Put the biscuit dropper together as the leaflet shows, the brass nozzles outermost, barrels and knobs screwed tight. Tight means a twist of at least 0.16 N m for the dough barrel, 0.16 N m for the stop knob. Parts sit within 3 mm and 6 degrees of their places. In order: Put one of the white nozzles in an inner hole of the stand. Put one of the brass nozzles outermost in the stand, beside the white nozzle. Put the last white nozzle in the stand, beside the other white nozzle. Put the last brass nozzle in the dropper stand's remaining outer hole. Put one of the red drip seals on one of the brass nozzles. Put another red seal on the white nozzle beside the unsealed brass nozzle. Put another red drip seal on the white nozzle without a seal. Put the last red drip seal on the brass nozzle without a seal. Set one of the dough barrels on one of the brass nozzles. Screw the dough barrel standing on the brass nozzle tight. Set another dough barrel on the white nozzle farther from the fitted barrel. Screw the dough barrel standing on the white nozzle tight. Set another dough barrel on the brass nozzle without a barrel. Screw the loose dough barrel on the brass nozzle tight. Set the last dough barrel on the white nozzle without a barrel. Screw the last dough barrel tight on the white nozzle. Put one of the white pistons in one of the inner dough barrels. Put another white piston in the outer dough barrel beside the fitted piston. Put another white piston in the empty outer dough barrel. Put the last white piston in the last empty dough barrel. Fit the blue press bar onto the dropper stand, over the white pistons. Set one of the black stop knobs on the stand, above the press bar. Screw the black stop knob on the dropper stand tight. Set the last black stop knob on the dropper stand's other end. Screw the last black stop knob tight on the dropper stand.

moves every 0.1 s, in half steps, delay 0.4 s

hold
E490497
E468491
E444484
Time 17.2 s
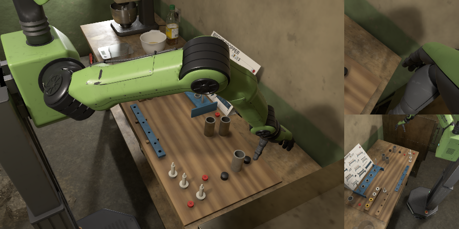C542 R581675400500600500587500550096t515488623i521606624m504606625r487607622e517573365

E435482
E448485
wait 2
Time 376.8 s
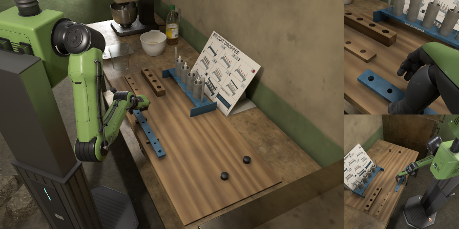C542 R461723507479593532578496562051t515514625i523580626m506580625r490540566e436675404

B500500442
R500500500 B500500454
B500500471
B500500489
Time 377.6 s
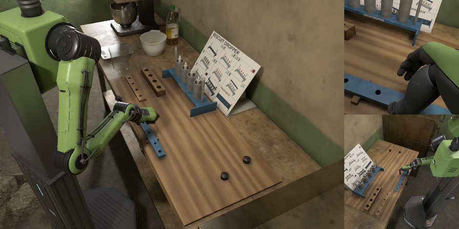C542 R472723486488592536591496541051t515514625i523580626m506580625r490540566e422675393

hold
R499516502494500501500
R500532504489500502500
R500540504491500503500
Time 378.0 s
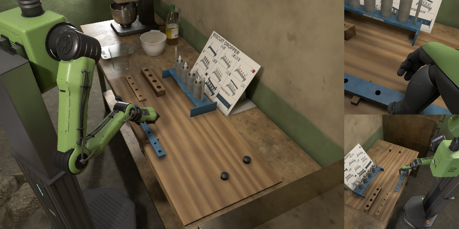C542 R472723487488593536591496541051t515514625i523580626m506580625r490540566e422676393

R501540503
R500536500
R499528497500498500500
R498516499
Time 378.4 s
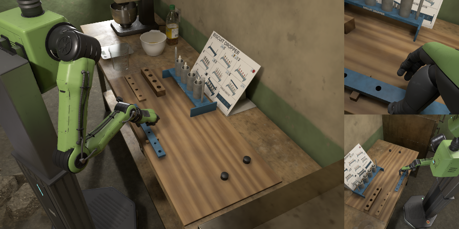C542 R472727487486594532591499541051t515514625i523580626m506580625r490540566e421677396

hold
hold
hold
hold
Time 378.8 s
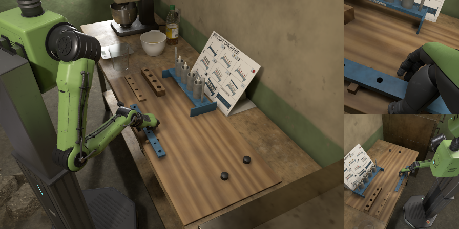C542 R472734487486594531591500542051t515514625i523580626m506580625r490540566e419679399

hold
R503500499
hold
hold
R500500500500500500500
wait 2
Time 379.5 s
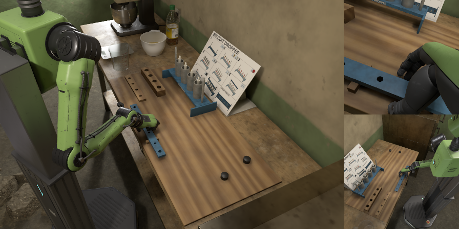C542 R472734487486594531591500542051t515514625i523580626m506580625r490540566e419679399

Rt500509500i500492500m500491500
Rt500513500i500488500m500488500
Rt500512500i500488500m500488500
Rt500506498i500497499m500497499
Rt501513496i499494498m500495497r500500497
Rt502522493i499491497m500491496
R500484500t502522493i499489497m500490496r500500497
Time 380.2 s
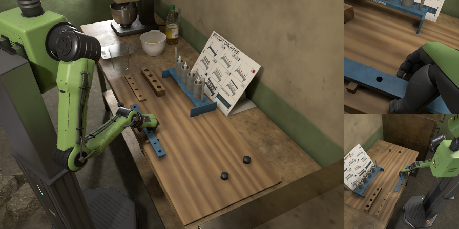C542 R472734487486594531591500542033t515523625i524571626m506571626r490540566e419679399

R500460500t502522493i499489497m500489496r500500497
R507440512500502500500i499488497
R520428532500504500500r500500497
R533426552500506500500r500501497
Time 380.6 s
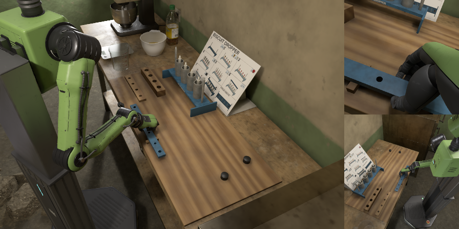C542 R472735487486594530591500542029t515526624i524570625m506570625r490540563e419679398

R542432565500506500500
R547440571500506500500r500501497
R551444573500504500500
R551444573500502500500
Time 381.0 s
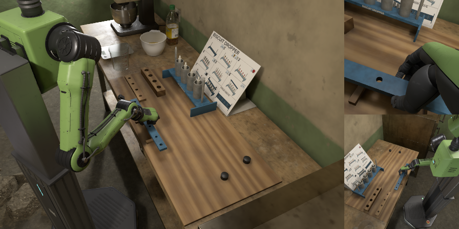C542 R474724490487594531592500540029t515526624i524569625m507570625r490540560e422680400

R551446573500502500500t503522493r500501499
R551446576
R551448576
R554450575
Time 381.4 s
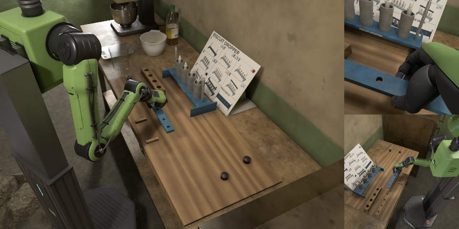C542 R486709507488594531593500536028t515526624i524569625m507570625r490541557e435690425

R552450574
R551450576503498499500
R553452577
R554454575500498500500
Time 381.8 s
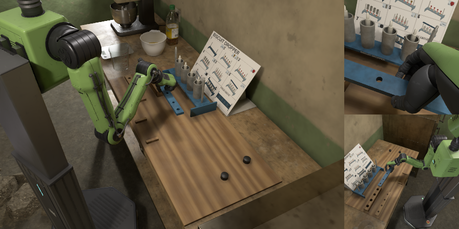C542 R497699523488594531594501535028t515526624i524569625m507570625r490542556e447690447

R554454575500498500500
R552458574
R548462569503498499500
R544468561501498498500
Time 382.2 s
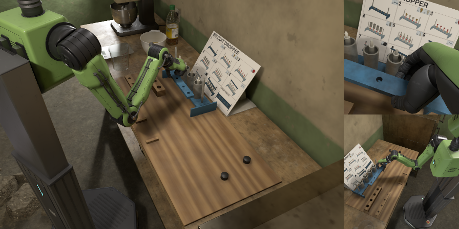C542 R508689540487594531593500536028t515526624i524569625m507570625r490542556e459684466

R537478553501498498500
R529490540t504522493r500501500
R519506526
R509512513501500498500
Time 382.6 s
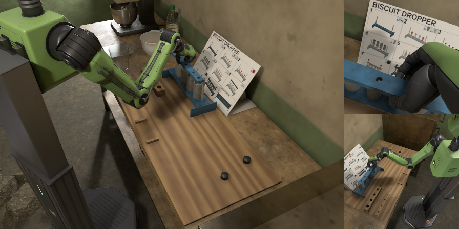C542 R518682554486594531593501538028t515526624i524569625m507570625r490542556e466676478

hold
hold
hold
hold
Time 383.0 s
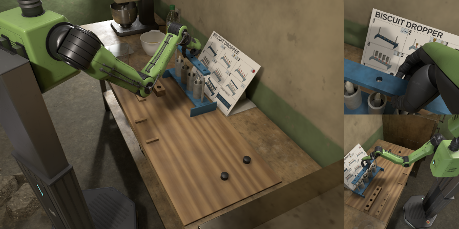C542 R525681563486594531592501539029t516526624i524569625m507569625r490543556e470669485

R498498499500500500500
hold
hold
hold
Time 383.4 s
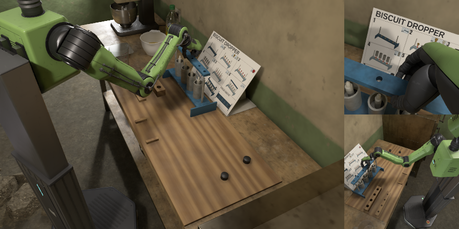C542 R525681564486594531592500539028t516526624i524569625m507569625r490543556e470669485

R499508497
R499520497
R498522496
R498516499
R498516499
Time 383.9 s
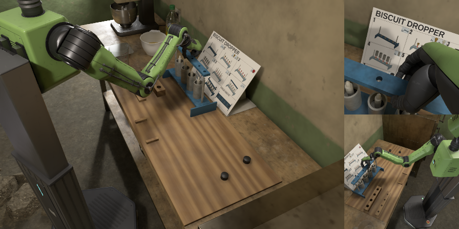C542 R525682563486594531592500539028t516526624i524569625m507569625r490543556e470670485

R498514499
R498508499
hold
hold
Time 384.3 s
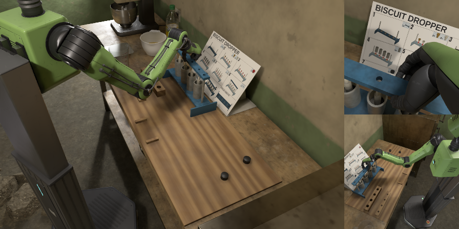C542 R525686563486594531592501539028t516526624i524569625m507569625r490543556e469671483

hold
R500500500
R500504500
R498504499
hold
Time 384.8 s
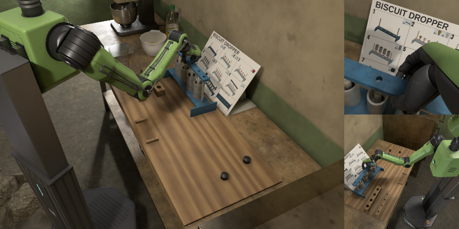C542 R525688563486594531592500539028t516526624i524569625m507569625r490543556e469672483

R498500499
R501500498
R503500499
R502498501
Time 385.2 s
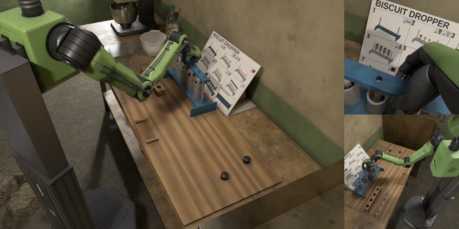C542 R525690563486594531592500539028t516526624i524569625m507569625r490543556e468672482

R499498502
R497498501
R496498500
R495500497
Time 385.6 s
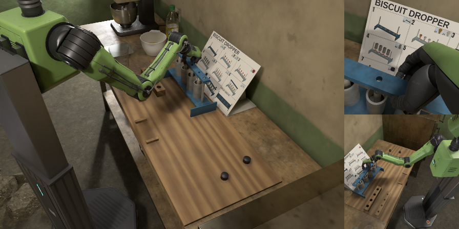C542 R525690563486594531592500539028t516526624i524569625m507569625r490543556e469672482

R498500496
R501500498
hold
R500498500
